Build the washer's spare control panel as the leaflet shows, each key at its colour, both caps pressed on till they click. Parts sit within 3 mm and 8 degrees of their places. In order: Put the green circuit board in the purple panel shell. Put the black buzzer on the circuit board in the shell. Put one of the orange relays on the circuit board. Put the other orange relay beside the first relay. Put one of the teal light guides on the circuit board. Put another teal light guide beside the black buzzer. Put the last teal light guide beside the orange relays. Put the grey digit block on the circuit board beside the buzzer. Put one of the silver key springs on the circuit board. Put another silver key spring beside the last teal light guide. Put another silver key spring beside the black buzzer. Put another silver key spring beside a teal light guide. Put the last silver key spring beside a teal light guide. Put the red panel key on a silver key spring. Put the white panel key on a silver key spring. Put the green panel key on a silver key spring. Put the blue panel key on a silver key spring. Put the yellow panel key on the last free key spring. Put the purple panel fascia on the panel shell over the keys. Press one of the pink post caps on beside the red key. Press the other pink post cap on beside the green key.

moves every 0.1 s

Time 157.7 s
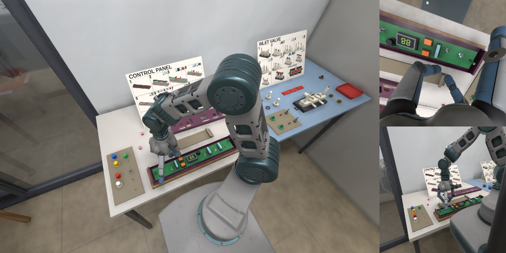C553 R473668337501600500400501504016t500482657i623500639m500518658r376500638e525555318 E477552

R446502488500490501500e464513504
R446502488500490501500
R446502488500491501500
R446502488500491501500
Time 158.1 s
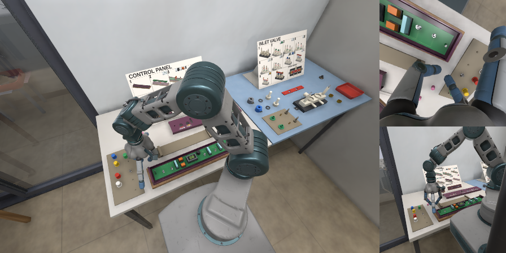C553 R450669332501600500401501490016t500482657i623500639m500518658r376500638e509560320 E477552

R451502489500491501500
R457502491500492501500
R469504493500494501500
R480507496
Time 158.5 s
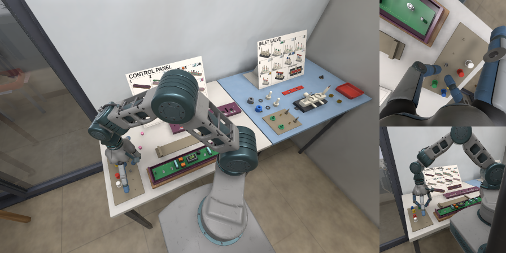C553 R434670329501600500402501479016t500482657i623500638m500518658r376500638e495566320 E477552

R490508498
R497506499500499500500
hold
hold
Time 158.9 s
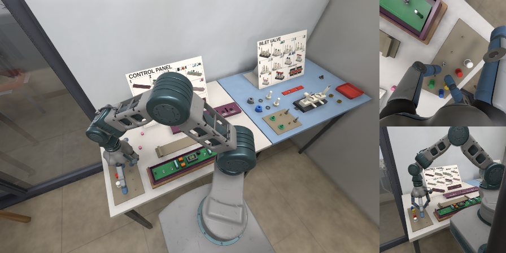C553 R432672328501600500402501478016t500482657i623500638m500518658r376500638e491567321 E477552

hold
hold
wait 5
R501508497501500501500
R501517495
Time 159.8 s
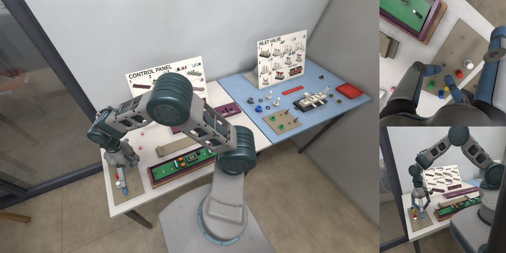C553 R432674327500600500402500479016t500482657i623500638m500518658r376500638e491567320 E477552

R501521495e496511497
R501521497e495510499
R501517499e496508500
R500513500
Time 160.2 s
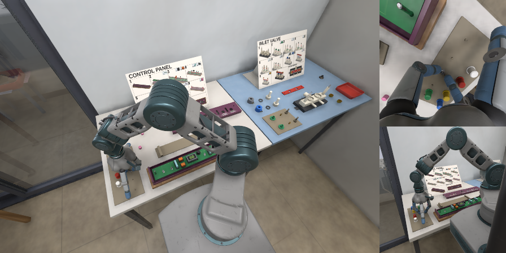C553 R433682326500600500402500479016t500482657i623500638m500518658r376500638e489571320 E477552

R499506500
R500502500
hold
hold
Rt500504500m500494500
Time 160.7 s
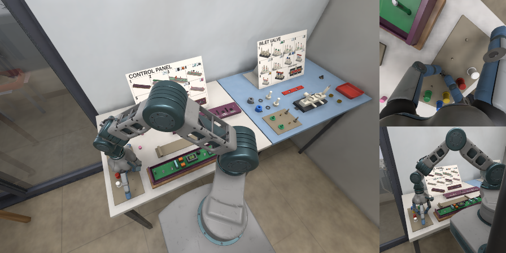C553 R433683326500600500402500478016t500482657i623500638m500518658r376500638e488572320 E477552

hold
Rt500505500m500494500
Rt500505500m500494499
Rt500501500m500498499
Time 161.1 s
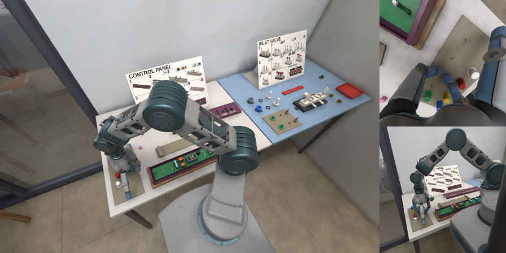C553 R433683326500600500402500478007t500487658i623500638m500513658r376500638e488572320 E477552

Rt500503498i497500502m500493496r502500502
Ri494500505r505500504
Rt500505497i493500505m500492496r506500506
Rt500505498i495500504m500493497r507500505
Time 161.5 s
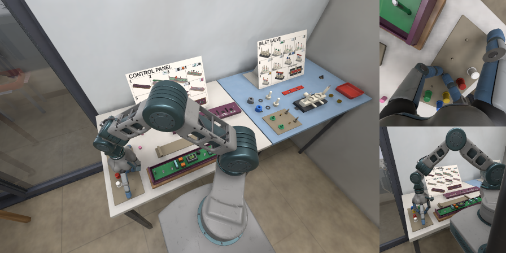C553 R433683326500600500402500478005t500487657i618500643m500512657r381500643e488572320 E477552

R500498500i495500504r507500505
R501488501r506500504
R505476502500501500500i496500503r507500505
R518468505500504500500i495500504r506500504
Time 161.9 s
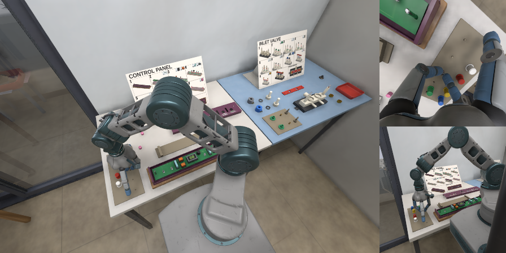C553 R433678327500600501402500479005t500487657i614500646m500512658r388500647e491570320 E477552

R532468509500507500500
R544478513500509500500i495500504r503500502
R551490515500511500500
R555497516500512499500
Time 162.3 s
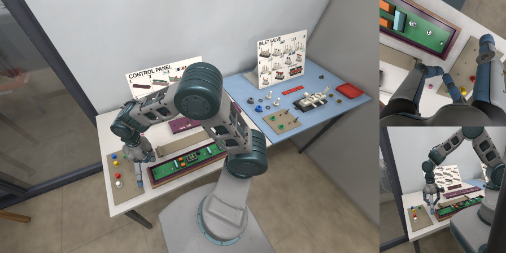C553 R450669332499600501400499492005t500487657i609500650m500512658r392500650e508561319 E477552

R555499517499512499500i501500499
R555500516499511499500
R555500517500511499500
R555499517500512500500i499500501
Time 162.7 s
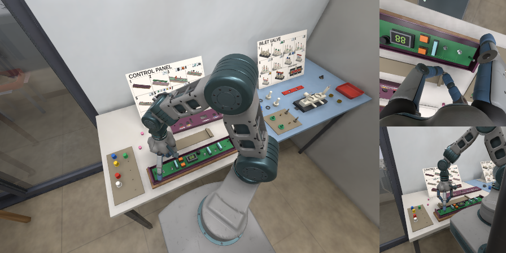C553 R477669340499600501401499511005t500487657i609500650m500512658r393500651e524555319 E477552

R555499517500512500500e538494492
R555499516500512499500
R555499516500512499500i501500499
R554499517500511499500i503500498
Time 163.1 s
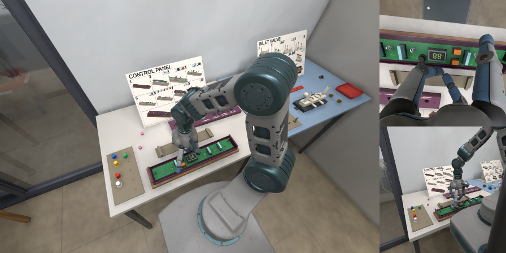C553 R500669347499600501404499528005t500487657i609500650m500512658r393500651e539553316 E477552

R555499517500512499500
R555499516500512499500i500500499
R554500516500512500500i500500499
R554500517500512500500i499500500
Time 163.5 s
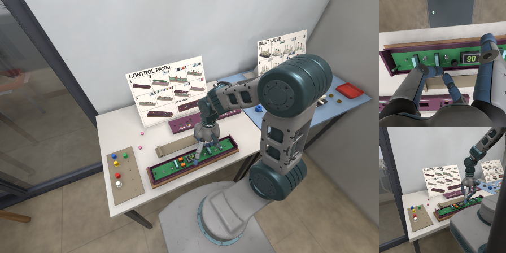C553 R523668354499600501410499544005t500488657i610500649m500512658r393500651e551551313 E477552

R554499516500511499500i497500502
R550499514500510499500
R543501512500509499500
R530505506500507499500
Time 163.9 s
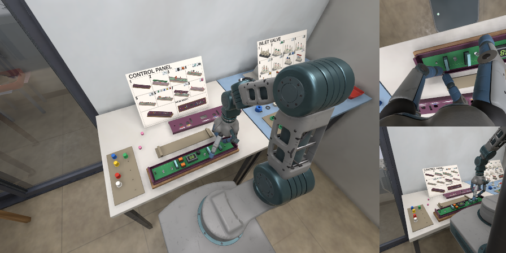C553 R543669359500600500417500556005t500487657i607500651m500512658r393500651e559551312 E477552

R518509500500504500500
R508508497
R503505497
R500502499501500499500
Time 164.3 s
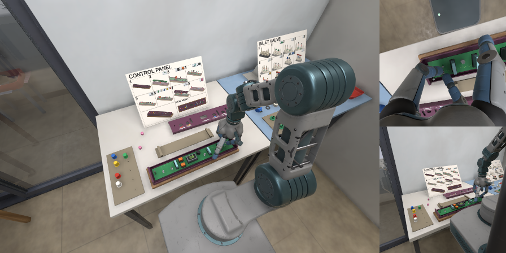C553 R546671359499600500419499558005t500487657i607500651m500512658r393500651e560552313 E477552

Re500503498
R499500500
hold
hold
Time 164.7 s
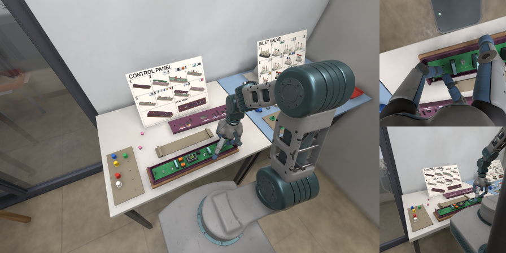C553 R546672359500600501419500558005t500488657i607500651m500512658r393500651e560552312 E477552

R500500500
hold
hold
hold
R500501499
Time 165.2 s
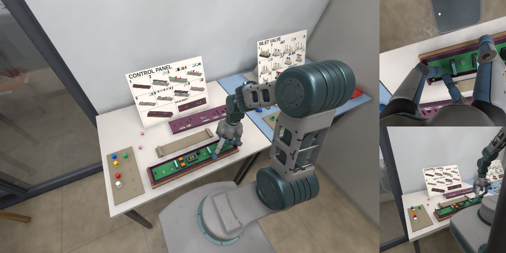C553 R546672358500600501419500558005t500488657i607500651m500512658r393500651e560552312 E477552

R500502497
R501503496
R501504496
R501505496
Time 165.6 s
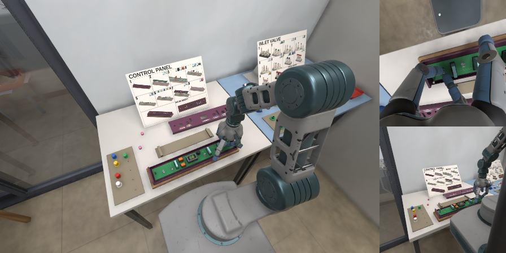C553 R546673357500600501419500558005t500488657i607500651m500512658r393500651e560552312 E477552

R500505498
R500505499
R500506500
R500506501
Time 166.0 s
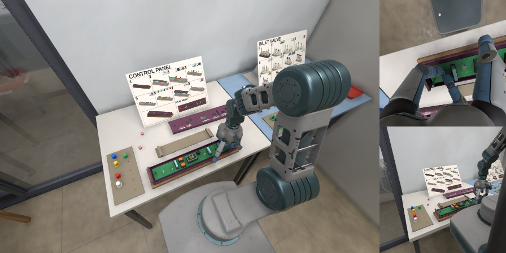C553 R547675357500600501419500558005t500487657i607500651m500512658r393500651e560553313 E477552

R500499500
hold
hold
hold
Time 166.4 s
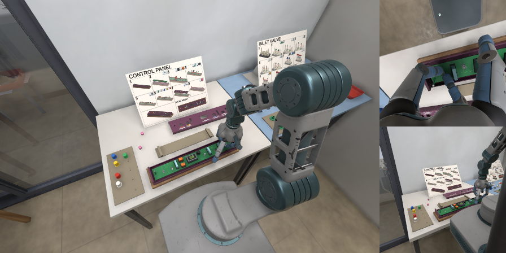C553 R547675357500600501419500558005t500487657i607500651m500512658r393500651e560553313 E477552

hold
hold
R500495501
R500492501
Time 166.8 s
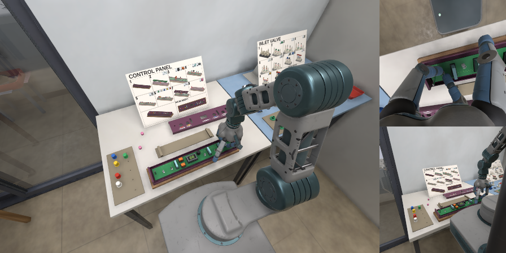C553 R547674357500600501419499558005t500487657i607500651m500512658r393500651e560553313 E477552

R499492503
R499495504
R499497505
R499498503
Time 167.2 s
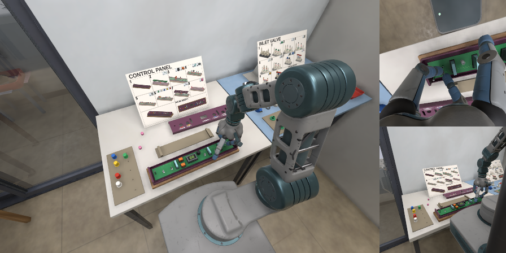C553 R546672358500600501419499558005t500487657i607500651m500512658r393500651e560552312 E477552

hold
R500500501
hold
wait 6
R500501499
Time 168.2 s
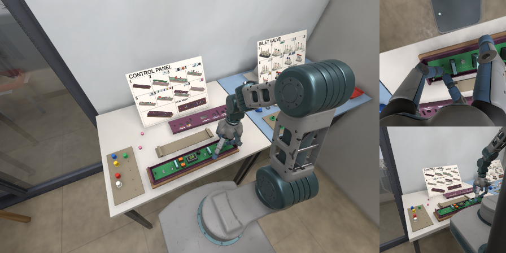C553 R546672359500600501419500558005t500487657i607500651m500512658r393500651e560552312 E477552

R500502497
R501503495
R501504495
R501504497
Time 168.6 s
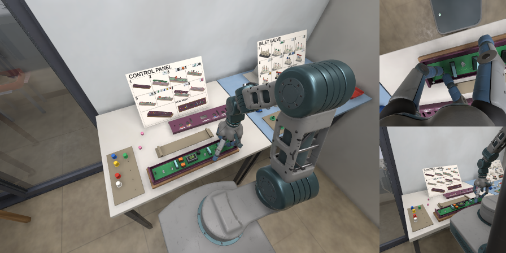C553 R546673357500600501419500558005t500487657i607500651m500512658r393500651e560552312 E477552

R500505499
R500506499
R500506499
R500505500
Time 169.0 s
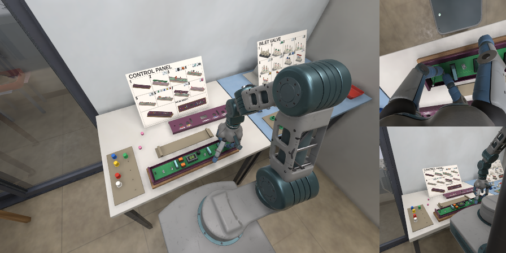C553 R546675357500600501419500558005t500487657i607500651m500512658r393500651e559553313 E477552

R500505500
R500506500
R500505500
hold
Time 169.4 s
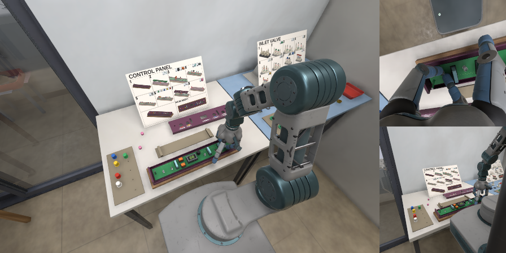C553 R546677357500600501419500558005t500487657i607500651m500512658r393500651e559554315 E477552

hold
R500500500t500503499m500495498
R500499500t500501499m500498499
Rt500499500m500501500
Rt500497500m500503500
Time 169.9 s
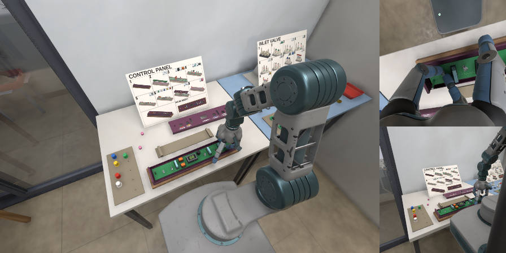C553 R546677357500600501419500558007t500487657i607500651m500513658r393500651e559554315 E477552

Rt500495500m500505500
hold
Rt500498500i507500495r493500495
R500495500t500495500i512500492m500506499r488500492
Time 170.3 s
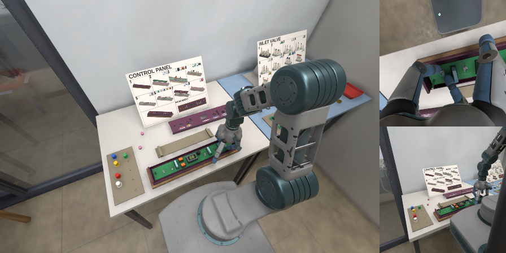C553 R546677357500600501419500558016t500482657i608500650m500517658r392500650e559554315 E477552

R500483500i513500491r488500491
R497471499i510500492r490500492
R489463497i506500495r494500495
R476467494499499500500i504500496
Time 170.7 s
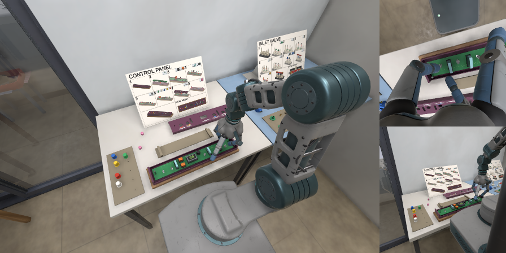C553 R543664356500600501419499558025t500478657i622500640m500522657r378500640e561550307 E477552

R460482490r498500498
R449496487499498500500
R444501485i501500499r499500499
R444500485500498500500
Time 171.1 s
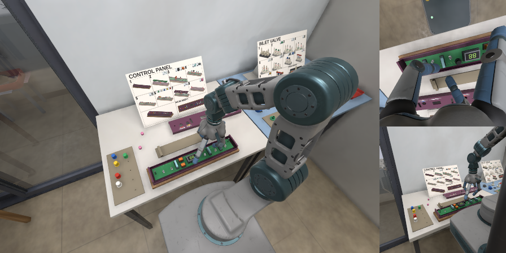C553 R525662351500600501418500557026t500478657i623500639m500522657r377500639e556549306 E477552

R445500485500497501500
R445500485e477504510
R445500485499498501500e473506510
R446500485499498500500
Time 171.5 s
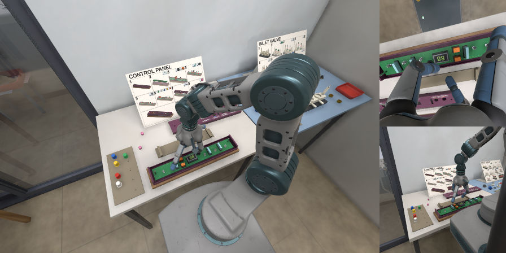C553 R499662344500600500416500554026t500478657i624500638m500522657r376500639e546551311 E477552

R446500485500497500500
R445500486500497501500
R445500485
R446500485500498501500
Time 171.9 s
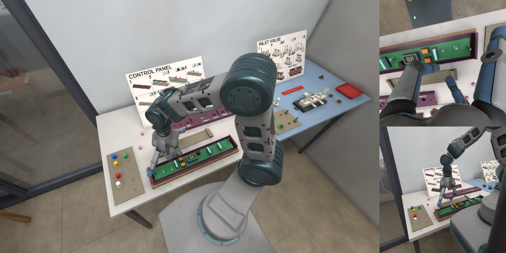C553 R476662337501600500414500551026t500478657i624500638m500522657r376500639e531553315 E477552

R445500486500498501500
R445500486500498501500
R446500485500498501500
R446500485500498501500e461515502
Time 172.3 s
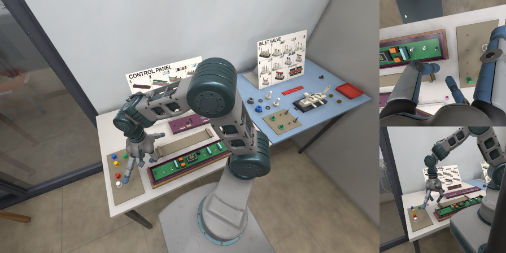C553 R453662331500600500413500549026t500478657i624500638m500522657r376500639e514557318 E477552

R445500485500498501500
R446500486500498501500
R445500486500498501500
R450503487500498500500
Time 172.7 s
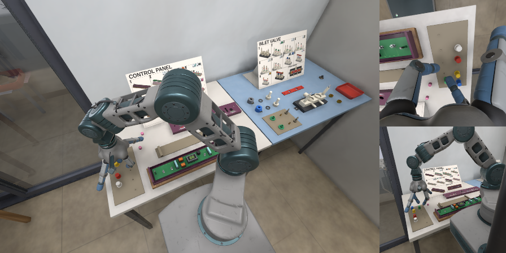C553 R430662325500600500411500546026t500478657i624500638m500522657r376500639e496564319 E477552

R461510489500498500500
R474516493
R488518497
R498516500
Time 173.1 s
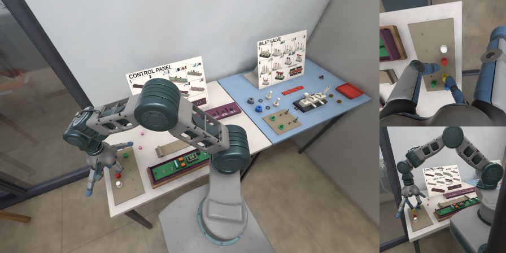C553 R421669322501600500411501545026t500478657i624500638m500522657r376500639e484570318 E477552

R501511500
R501505500
hold
hold
hold
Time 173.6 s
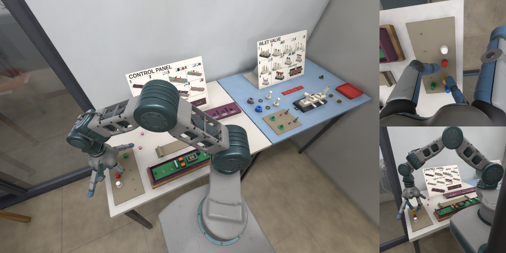C553 R421671322500600500411500545026t500478657i624500638m500522657r376500639e484571318 E477552

hold
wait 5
R498508496
R497516493
R497520494e495512497
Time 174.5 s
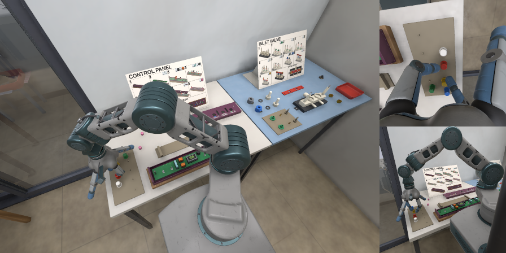C553 R420674321500600500411500545026t500478657i624500638m500522657r376500639e482572318 E477552

R499520498
R501518500
R500514500
R500507500
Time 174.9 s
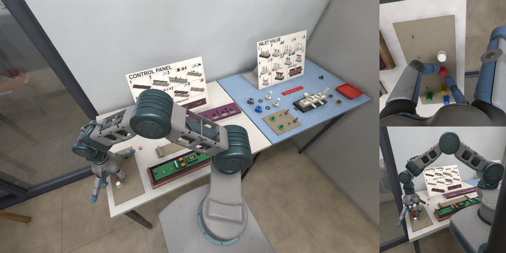C553 R420682320500600500411500545026t500478657i624500638m500522657r376500639e480577317 E477552

hold
hold
hold
Rt500505500m500496500
hold
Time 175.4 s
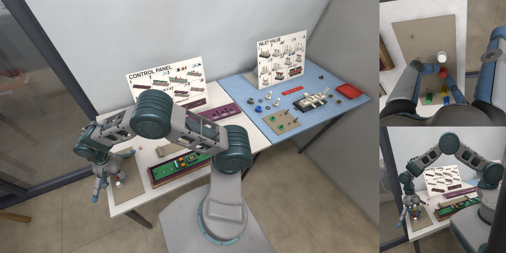C553 R420682320500600500411500545024t500479658i624500638m500522657r376500639e480577317 E477552

Rt500505500m500496500
Rt500505500m500495500
Rt500505500
Rt500502499m500498499
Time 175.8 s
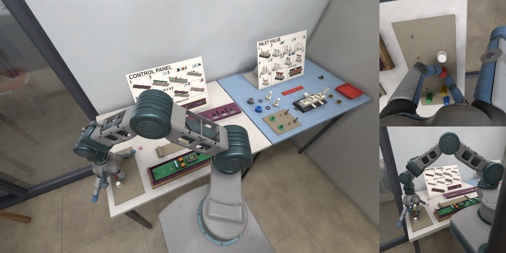C553 R420682320500600500411500545015t500484658i624500638m500518658r376500639e480577318 E477552

Rt500504497i498500501m500493496r501500501
Rt500507495i495500505m500488493r505500505
Ri493500506m500488493r507500506
Ri493500505m500488494r507500506
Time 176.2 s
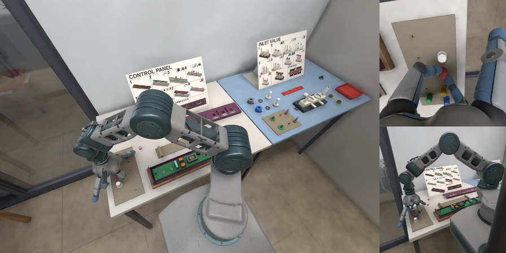C553 R420682320500600500411500545013t500485657i620500642m500517657r380500642e480577317 E477552

Rt500507497i493500505r507500506
Ri493500505r507500505
Ri493500505r506500504
R500498500i493500505r505500503
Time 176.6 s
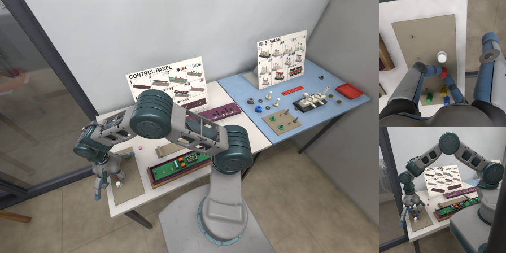C553 R420682320500600500411500545013t500484657i612500647m500517657r388500648e480577317 E477552

R501489500i493500505r506500504
R505478501i493500504r507500504
R517471503
R530470505
